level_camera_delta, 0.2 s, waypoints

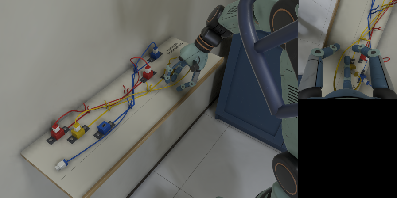R 87 688 783, -53 84 -12, -66 -32 68, 33, tips 0 -30 149, 19 11 147, -19 11 147. Base. Camera 728, 0 70 71, 100 0 0

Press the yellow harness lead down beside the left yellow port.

R490475489502506492495t500507498i500501499m500500500 B500500500
